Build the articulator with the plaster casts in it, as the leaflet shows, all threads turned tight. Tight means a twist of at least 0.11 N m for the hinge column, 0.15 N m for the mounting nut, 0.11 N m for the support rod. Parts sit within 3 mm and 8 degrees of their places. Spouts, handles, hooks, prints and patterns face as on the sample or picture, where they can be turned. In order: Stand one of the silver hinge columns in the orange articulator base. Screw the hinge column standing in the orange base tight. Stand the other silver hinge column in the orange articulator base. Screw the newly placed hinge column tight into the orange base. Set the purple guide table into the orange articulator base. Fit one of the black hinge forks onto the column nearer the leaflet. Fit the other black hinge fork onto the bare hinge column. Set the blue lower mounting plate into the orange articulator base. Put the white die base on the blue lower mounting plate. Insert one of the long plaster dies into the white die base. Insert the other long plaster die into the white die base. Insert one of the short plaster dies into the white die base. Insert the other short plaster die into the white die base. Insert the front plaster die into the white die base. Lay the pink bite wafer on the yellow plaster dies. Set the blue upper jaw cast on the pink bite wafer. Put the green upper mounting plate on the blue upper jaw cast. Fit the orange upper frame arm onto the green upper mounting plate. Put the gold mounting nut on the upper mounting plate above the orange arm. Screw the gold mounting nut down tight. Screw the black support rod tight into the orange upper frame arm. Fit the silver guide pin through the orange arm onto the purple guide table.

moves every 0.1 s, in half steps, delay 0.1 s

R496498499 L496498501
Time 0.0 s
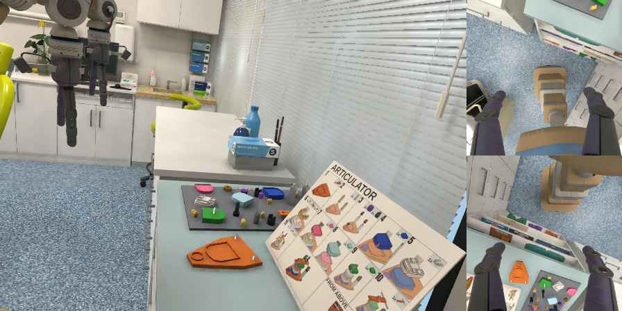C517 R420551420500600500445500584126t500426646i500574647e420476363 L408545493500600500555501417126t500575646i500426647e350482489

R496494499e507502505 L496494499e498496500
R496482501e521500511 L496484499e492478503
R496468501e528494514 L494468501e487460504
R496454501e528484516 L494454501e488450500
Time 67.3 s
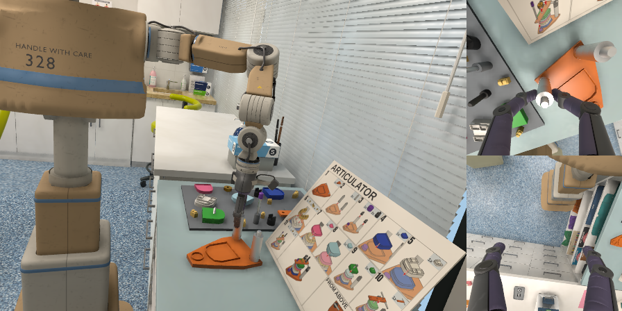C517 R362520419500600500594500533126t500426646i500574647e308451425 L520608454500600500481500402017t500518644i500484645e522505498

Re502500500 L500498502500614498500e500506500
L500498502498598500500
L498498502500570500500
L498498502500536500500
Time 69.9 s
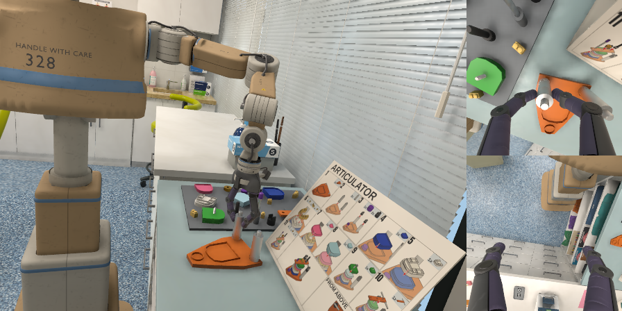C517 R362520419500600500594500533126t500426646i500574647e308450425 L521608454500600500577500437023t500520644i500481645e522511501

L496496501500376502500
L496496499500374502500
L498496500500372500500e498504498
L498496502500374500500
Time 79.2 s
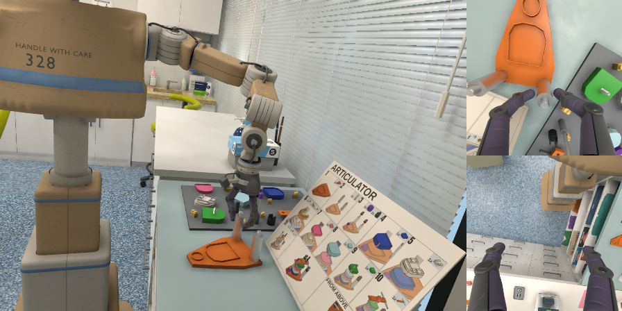C517 R362520419500600500594500533126t500426646i500574647e308450425 L521608454500600500428500570030t500524646i500477646e522519503

L498496502500464500500
hold
hold
hold
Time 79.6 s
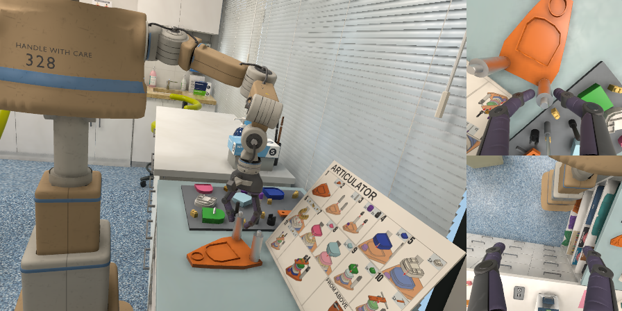C517 R362520419500600500594500533126t500426646i500574647e308450425 L521608454500600500414500551030t500524646i500477646e521520503

Lt500496500i500505500
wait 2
Li500504499
Lt500491497i500514495
Lt500483493i500525488
L496496501500512500500t500480491i500529486
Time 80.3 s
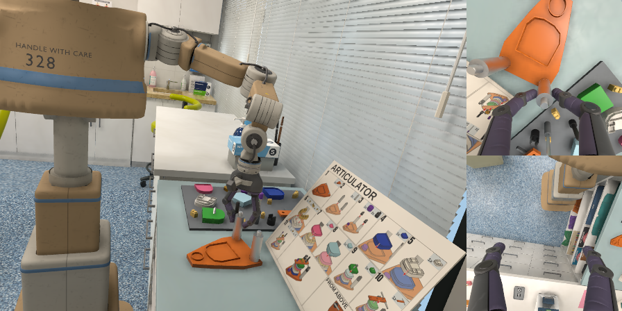C517 R362520419500600500594500533126t500426646i500574647e308450425 L521608454500600500414500551021t500520646i500482646e521520503

L496496501500540500500t500482492i500526488
L496496501498574500500t500482492
L498496502498602500500t500482493e501488492
L498498502500620498500
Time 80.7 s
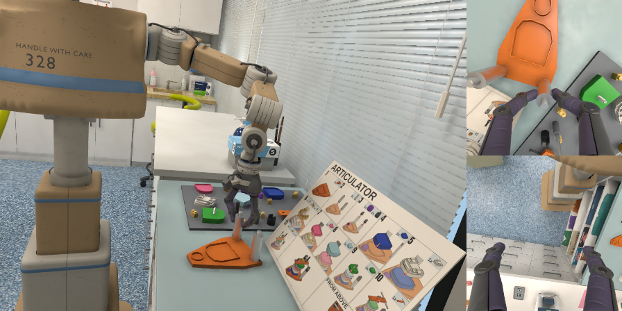C517 R362520419500600500594500533126t500426646i500574647e308450425 L521608454500600500425500566019t500518645i500483645e522519503

L498498502500626498500
L498496502500626500500t500483493i500524489
L498498502500626500500
L498498502500624500500t500484494i500523490
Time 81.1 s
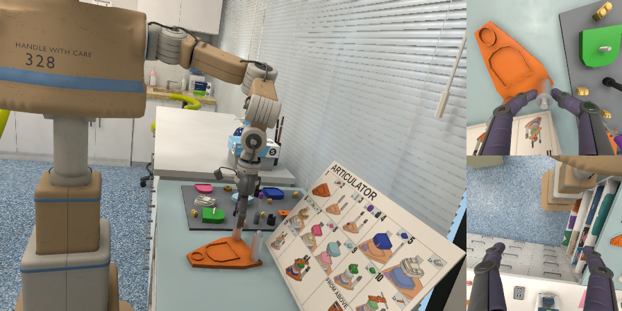C517 R362520419500600500594500533126t500426646i500574647e308450425 L521608454500600500509500600018t500518645i500483646e522517502

L498496502500626498500e500488488
L498498502500628498500
L498498502500628500500t500485494i500522490
L498498502500628500500
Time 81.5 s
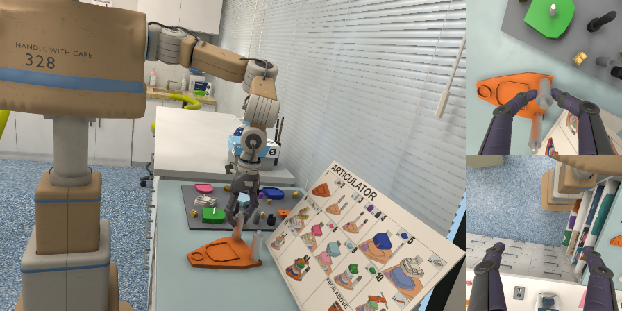C517 R362520419500600500594500533126t500426646i500574647e308450425 L521609454500600500582500557019t500518645i500483646e522515501

L498498502500626500500t500486495i500521492e499486492
L498498502500626500500
L498498502500626500500t500487495i500520492
L498498502498626500500
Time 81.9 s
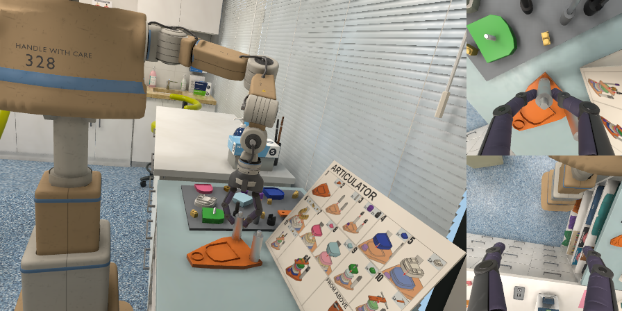C517 R362520419500600500594500533126t500426646i500574647e308451426 L521609454499600500598501482019t500518645i500483646e522513500

L498498502498624498500t500488495i500519492
L498498502498626498500i500518493
L498498502500628498500t500489496e497486490
L498498502500628500500
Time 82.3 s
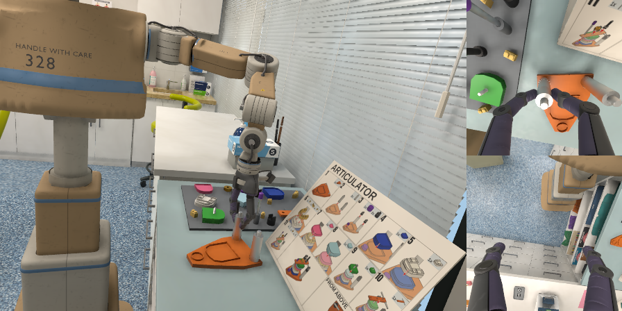C517 R362520419500600500594500533126t500426646i500574647e308451426 L521609454500600500549500413019t500518645i500483646e522511500

L498498502500626500500
L498498502500626500500
L498498502500626500500e496482487
L498498502500616500500i500517494
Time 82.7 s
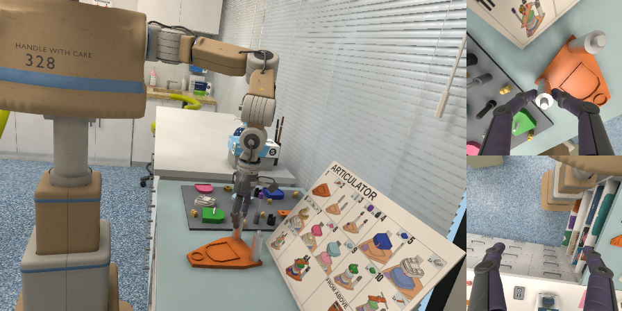C517 R362520419500600500594500533126t500426646i500574647e308450425 L521609454500600500453500412019t500518645i500483646e522508499

L498498500498600500500
L498498502498568500500
L498498502500536500500
hold
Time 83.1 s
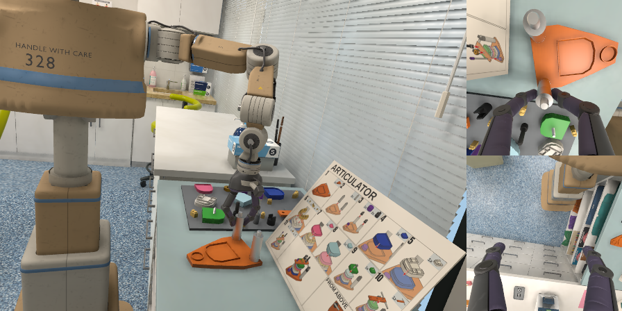C517 R362520419500600500594500533126t500426646i500574647e308450425 L521609454500600500407500462019t500518645i500483646e522505498

hold
Lt500492497i500513495
Lt500497499i500505499
Lt500501500i500499500
Lt500503500i500497500
Lt500504500i500496500
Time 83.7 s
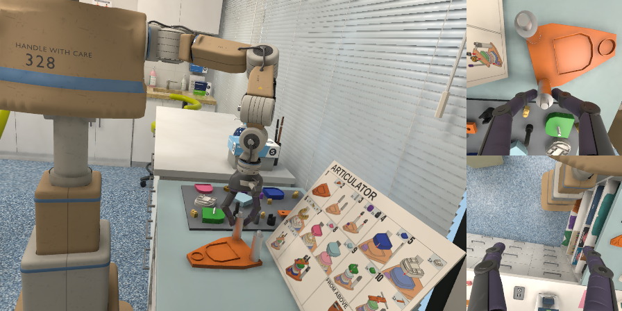C517 R362520419500600500594500533126t500426646i500574647e308450425 L521609454500600500405500468022t500520646i500481646e522505497

hold
Lt500501500i500497500
Lt500501500
L496496501498496500500
L496496501498472500500
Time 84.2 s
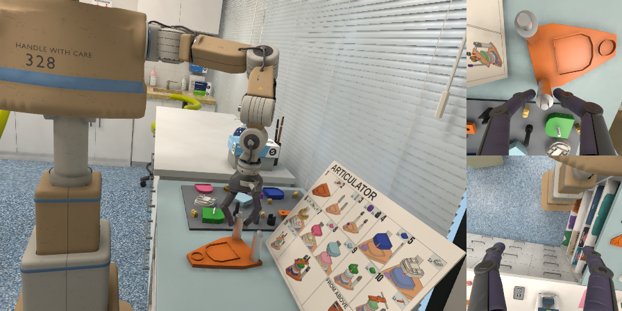C517 R362520419500600500594500533126t500426646i500574647e308450425 L521609454500600500405500467028t500523646i500478646e522505497

L498496502500444500500i500499500
L498496502502412500500
L498496502500388500500
L498496502500378500500
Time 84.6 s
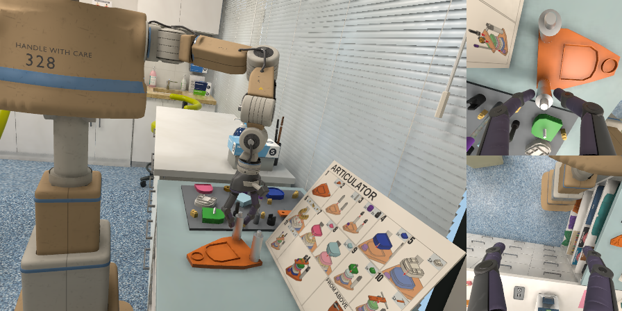C517 R362520419500600500594500533126t500426646i500574647e308450425 L521609454500600500423500436030t500524646i500477646e522507498

L498496502500376500500
L498498502502376500500
L498498502500374500500e499508494
L496496501500372500500
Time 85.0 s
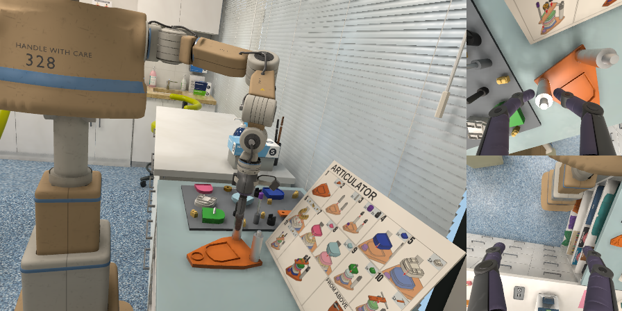C517 R362520419500600500594500533126t500426646i500574647e308450425 L521609454500600500488500401031t500524646i500476646e522510499

L496494501500372500500
L497496504502374500500
L498496502500374500500
L498496500500376500500
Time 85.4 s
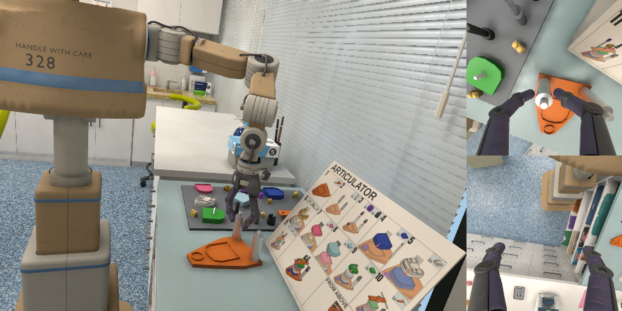C517 R362520419500600500594500533126t500426646i500574647e308450425 L521609454500600501578501437031t500524646i500476646e522512500

L498498502500372500500
L498498502500374500500
L498496502500372500500e499508496
L496496501500374500500
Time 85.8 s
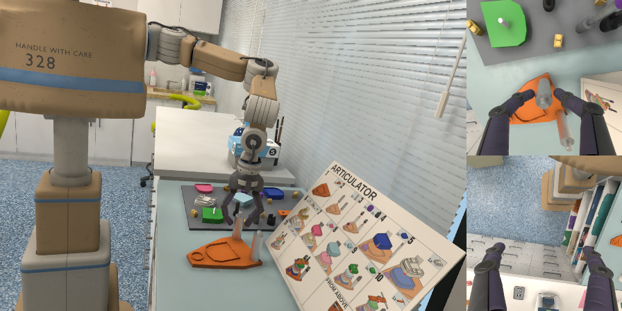C517 R362520419500600500594500533126t500426646i500574647e308450425 L521609454500600500598500520031t500524646i500476646e522514501

L496496501500374500500
L496496501500374500500
L498496500500372500500
L498496502500374500500
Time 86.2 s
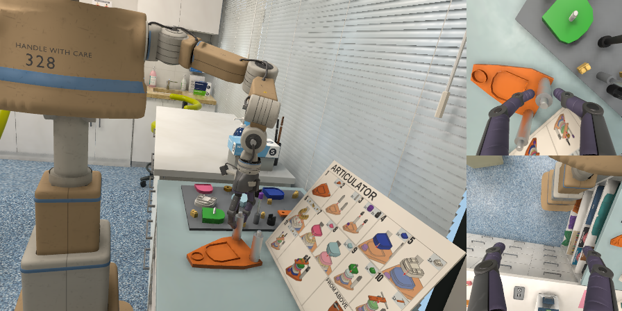C517 R362520419500600500594500533126t500426646i500574647e308450425 L521609454500600500547500589031t500524646i500476646e522516502

L498496502500374500500e498506500
L497496504500374500500
L496496501500374500500
L496498501500392500500
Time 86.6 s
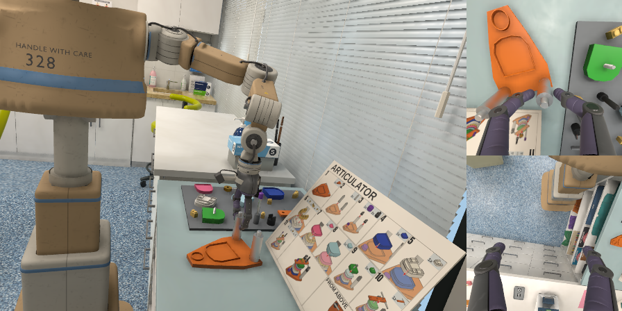C517 R362520419500600500594500533126t500426646i500574647e308450425 L521608454500600500461500592031t500524646i500476646e522518503

L498496502500414500500
L498496502500450500500
L498496502498478500500
hold
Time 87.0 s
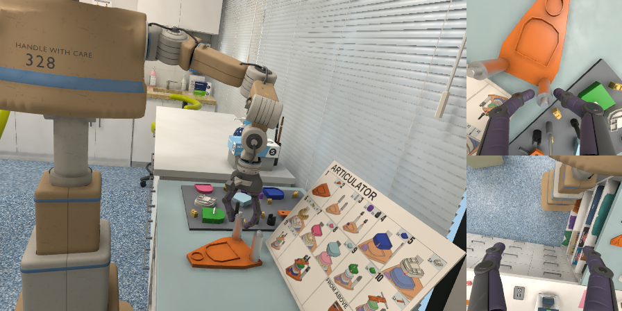C517 R362520419500600500594500533126t500426646i500574647e308450425 L521608454500600500415500553031t500524646i500476646e521520503

hold
Lt500496500i500504500
hold
L496496501i500504500
Lt500499500
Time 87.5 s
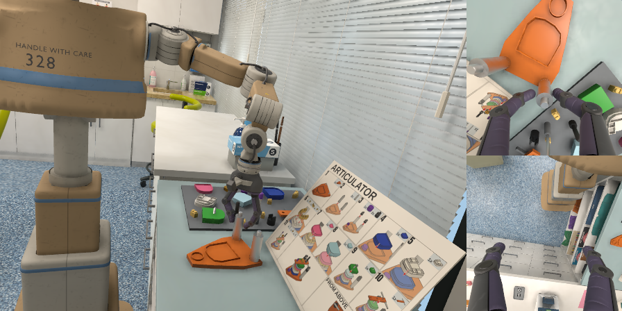C517 R362520419500600500594500533126t500426646i500574647e308450425 L521608454500600499414500551026t500521646i500479646e522520504

Lt500491497i500514495
Lt500481492i500527487
L498498502500504500500t500475488i500535481
L498498502500528500500t500478489i500531483
L498496502500556498500t500478490i500531484
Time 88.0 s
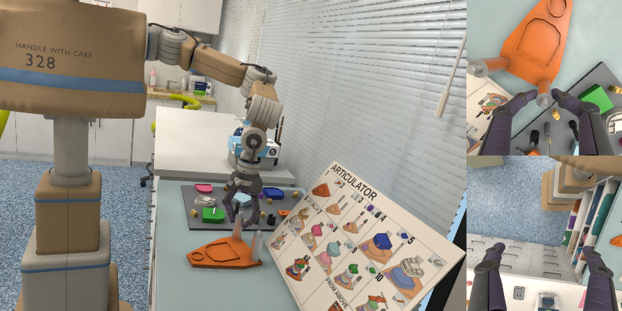C517 R362520419500600500594500533126t500426646i500574647e308450425 L521609454500600499414500552019t500518645i500483645e522520504

L498496502500588498500i500530485e501488492
L498498502500612500500
L498498502500622500500t500479491
L498498502500626500500
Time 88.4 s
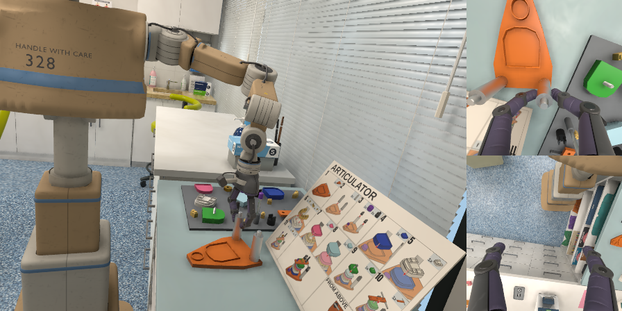C517 R362520419500600500594500533126t500426646i500574647e308451426 L521609454500600500455500589018t500518645i500483645e522518503

L498498502500626498500
L498498502500626498500
L498498502500626500500t500480491i500529486e499486490
L498498502500628500500
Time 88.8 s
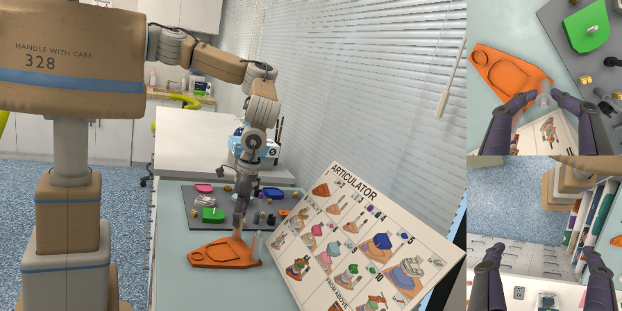C517 R362520419500600500594500533126t500426646i500574647e308451426 L521609454500600500540500592018t500518645i500483645e522517502

L498498502500628500500
L496498501500626500500
L498498502500624500500i500528487
L498498502498628498500
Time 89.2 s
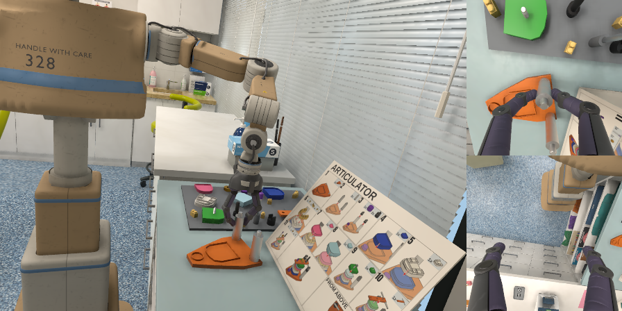C517 R362520419500600500594500533126t500426646i500574647e308451426 L521609454499600500596501526018t500518645i500483645e522514501

L496498501498628498500t500481492e499486492
L496498501500624500500
L498498502500628500500
L498498502500624500500
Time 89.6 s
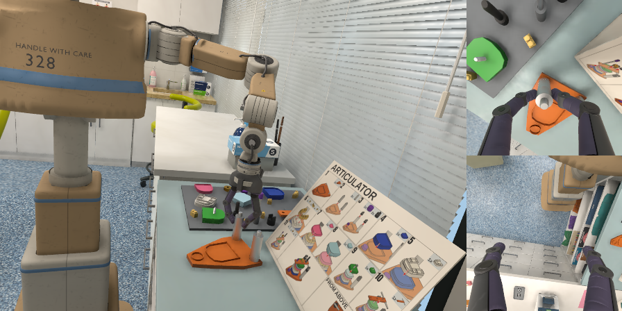C517 R362520419500600500594500533126t500426646i500574647e308450425 L521609454500600500581501441018t500518645i500483645e522512500

L496498501500626498500
L496498501500628498500
L498498502498628500500e499486490
L498498502500626500500
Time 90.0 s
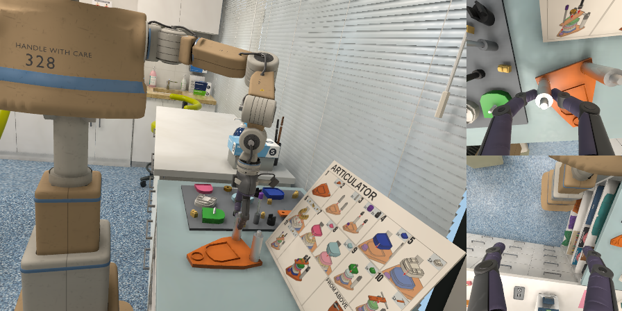C517 R362520419500600500594500533126t500426646i500574647e308450425 L521609454500600501506501400018t500518645i500483645e522510499

L498498502500626500500i500527488
L496498501500626500500
L498498502498610500500
L498498502498586500500
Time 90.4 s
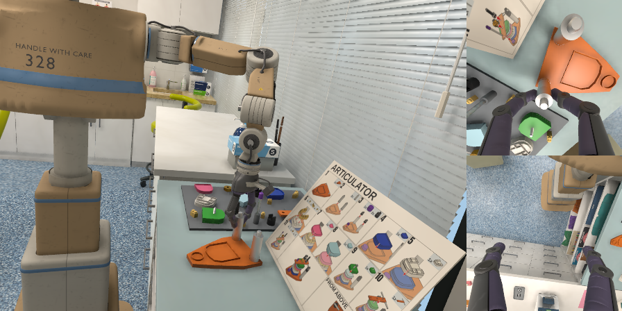C517 R362520419500600500594500533126t500426646i500574647e308451426 L521609454500600500427500432018t500517645i500483645e522507498

L498498502500552500500
L498498502500520500500t500482493i500526488
L498498502500504500500
hold
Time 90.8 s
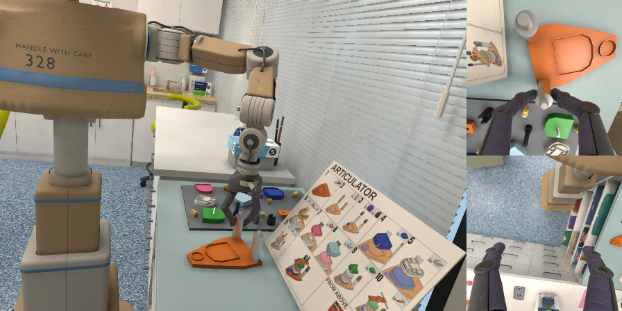C517 R362520419500600500594500533126t500426646i500574647e308451426 L521609454500600500406500466018t500518645i500483645e522506498

Lt500486494i500521491
Lt500495498i500508497
Lt500501500i500499500
Lt500503500i500497500
Lt500503500i500497500
hold
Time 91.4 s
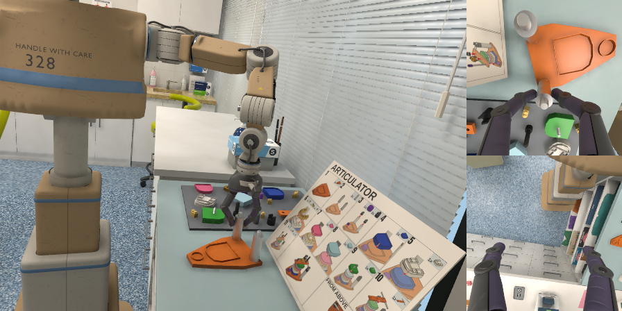C517 R362520419500600500594500533126t500426646i500574647e308451426 L521609454500600500405500467024t500520645i500480646e522506498

L496496501500496500500
L496496501500474500500t500501500i500499500
L498496502500444500500t500502501i500498501
L498496502500412500500e498502498
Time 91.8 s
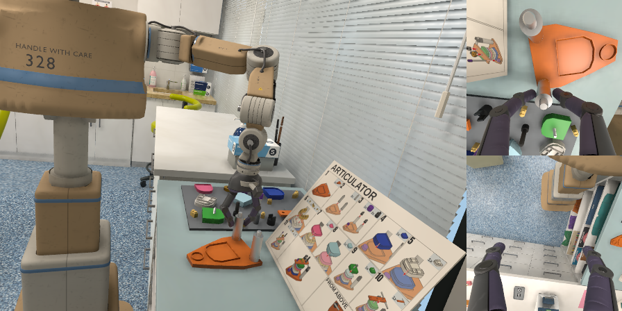C517 R362520419500600500594500533126t500426646i500574647e308451426 L521609454500600500410500457027t500522645i500479646e522506498

L498496502500390500500
L496496501500380500500t500501500
L498498502500378500500
L498496502500378500500
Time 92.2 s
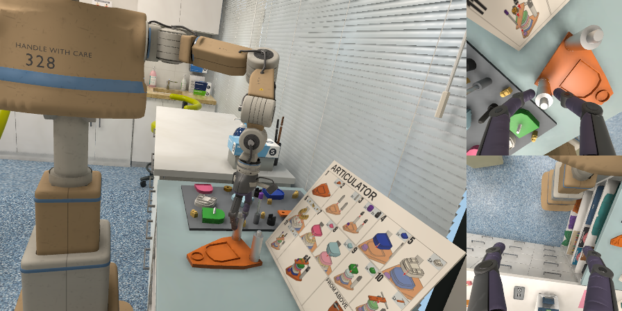C517 R362520419500600500594500533126t500426646i500574647e308450425 L521609454500600500466500406030t500524646i500477647e522508498

L498496502500376500500
L498496502500376500500
L498496502502376500500
L498496502502374500500
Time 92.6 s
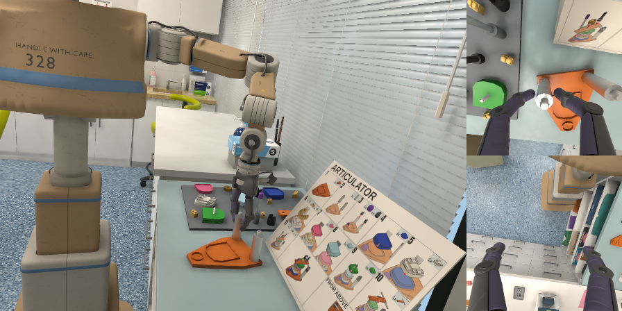C517 R362520419500600500594500533126t500426646i500574647e308450425 L521609454500600500550500413030t500524646i500477647e522511500

L496496501500378500500e499506496
L498496502500376500500i500499500
L498496500500376500500
L498498502500374500500
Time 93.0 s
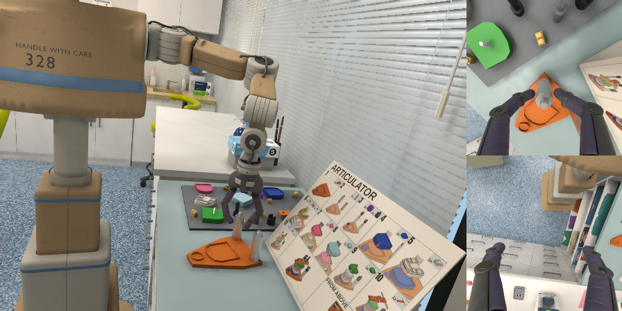C517 R362520419500600500594500533126t500426646i500574647e308450425 L521609454500600500598500482031t500524646i500477647e522512501

L496496501500376500500
L498496502500376500500
L498496502500376500500
L498496502500378500500
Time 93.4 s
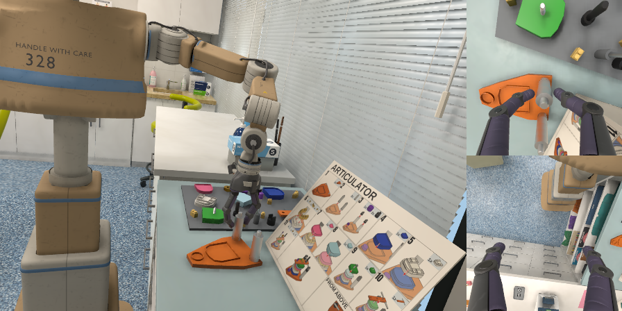C517 R362520419500600500594500533126t500426646i500574647e308450425 L521609454500600500583500556031t500524646i500476647e522515502

L496496501500378500500e498506498
L496496501500392500500
L496496501500416500500
L498498502500450500500
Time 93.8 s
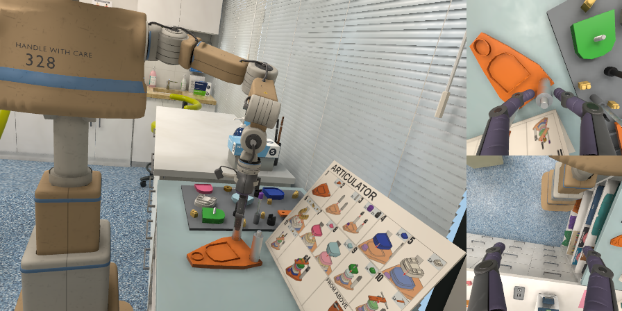C517 R362520419500600500594500533126t500426646i500574647e308450425 L521609454500600500508500600031t500524646i500476647e522517502

hold
L498496502500496500500
hold
hold
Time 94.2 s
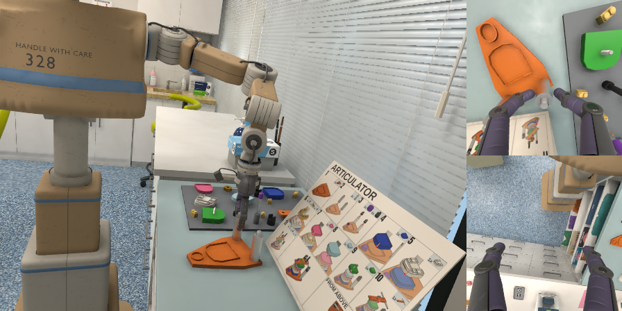C517 R362520419500600500594500533126t500426646i500574647e308450425 L521609454500600500492500600031t500524646i500476647e522518502

Lt500495500i500505500
hold
Lt500495500i500505500
Lt500495500i500505500
Lt500496499i500506498
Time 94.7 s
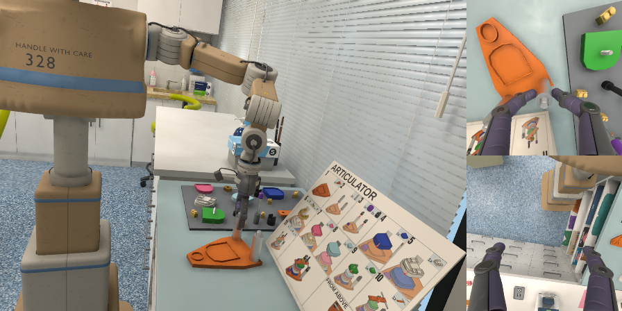C517 R362520419500600500594500533126t500426646i500574647e308450425 L521609454500600500492500600022t500519646i500481647e522518502

Lt500486494i500521491
Lt500476488i500534481
Lt500474486i500537478
L496496501498504500500t500473486i500539478
L496496501498528500500i500539478
L496496501500556500500
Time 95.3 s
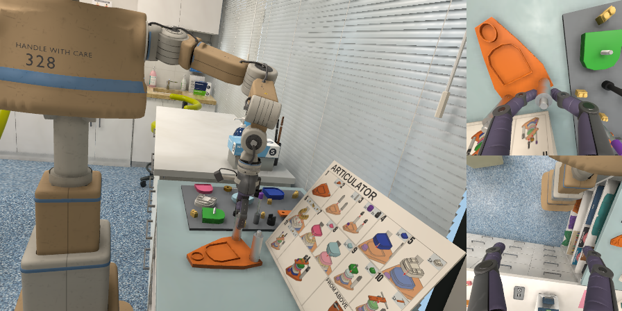C517 R362520419500600500594500533126t500426646i500574647e308450425 L521609454500600500493500600018t500517645i500482646e522518503

L496498499500588500500
L496498499500612500500
L496498501500624498500e499486490
L496498501500626498500
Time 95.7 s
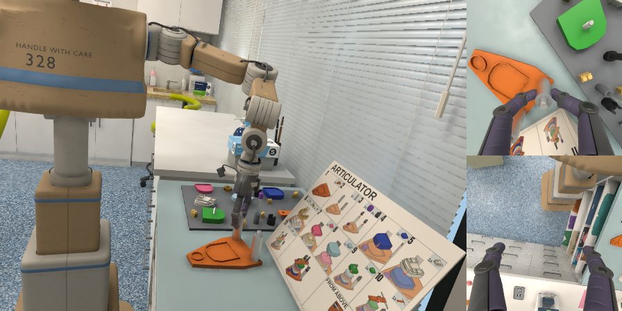C517 R362520419500600500594500533126t500426646i500574647e308450425 L521609454499600500547500588018t500517645i500483646e522517502

L496498501500624500500
L496498501500626500500
L496498501500628500500
L496498501500624500500
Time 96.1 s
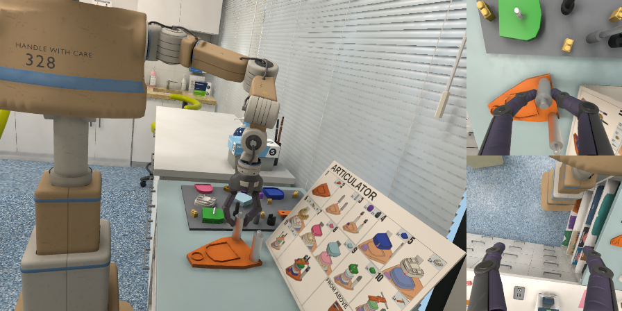C517 R362520419500600500594500533126t500426646i500574647e308450425 L521609454500600500598500519018t500517645i500483646e522514501

L496498501500624500500
L496498501500626500500e498484488
L497498504500624500500
L497498504498624498500
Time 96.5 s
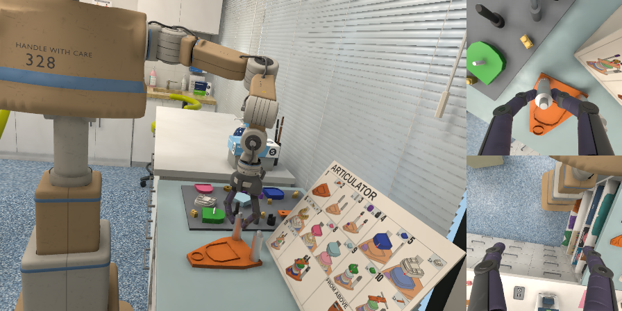C517 R362520419500600500594500533126t500426646i500574647e308450425 L521609454499600501577501436018t500517645i500483646e522512500

L497498504498624498500
L498498502500626500500
L498498502500624500500
L498498502500614500500
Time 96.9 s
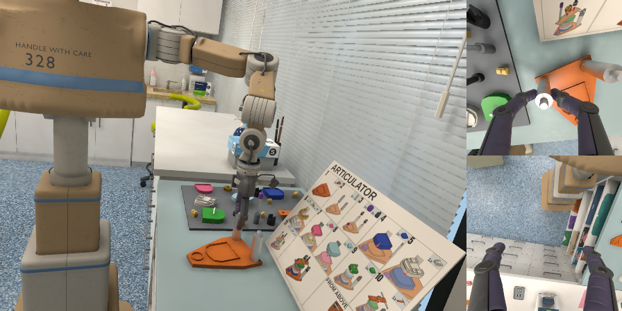C517 R362520419500600500594500533126t500426646i500574647e308450425 L521609454500600500500500400018t500517645i500483646e522510499

L498498502500596498500e497488492
L498498502500576498500
L498498502500558500500
L498498502500544500500
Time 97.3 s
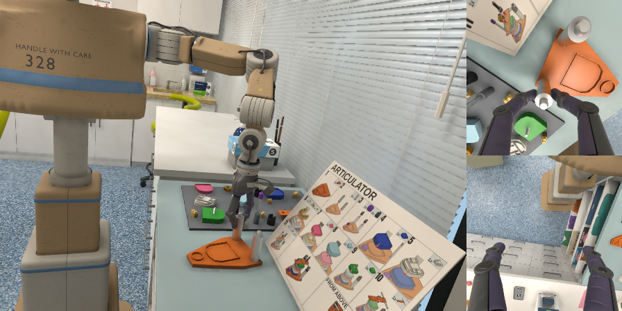C517 R362520419500600500594500533126t500426646i500574647e308451426 L521609454501600501437501422018t500517645i500483646e522508498

L498498502498530500500
L498498502498520500500
L498498502500510500500
hold
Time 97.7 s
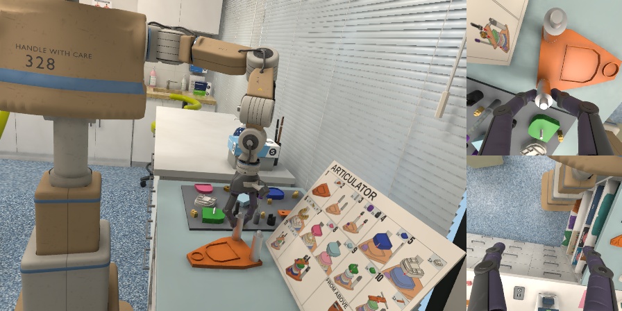C517 R362520419500600500594500533126t500426646i500574647e308451426 L521609454500600500420500439018t500517645i500483646e522507498

hold
L498498502500514500500
L498498502500526500500
L498498502500522500500
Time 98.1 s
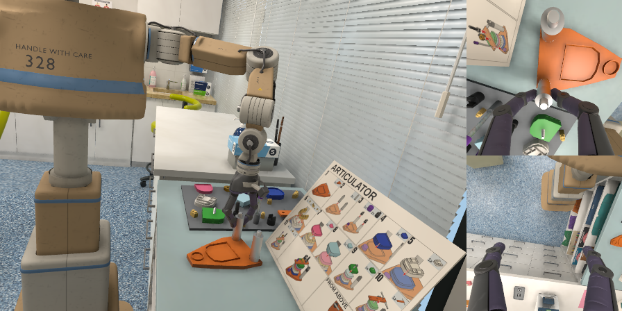C517 R362520419500600500594500533126t500426646i500574647e308451426 L521609454500600500418501443018t500517645i500483646e522507498

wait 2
Lt500479491i500530485
L498496502t500493497i500511496
Lt500501500i500499500
L496494501t500503500i500497500
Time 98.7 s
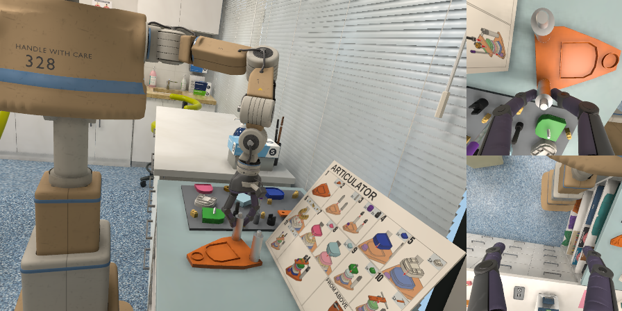C517 R362520419500600500594500533126t500426646i500574647e308451426 L521609454500600500413500450019t500518645i500482646e522507497

L496482503t500504500i500496500
L496466501
L501444496498494500500
L503428490500482500500t500502500e502464502
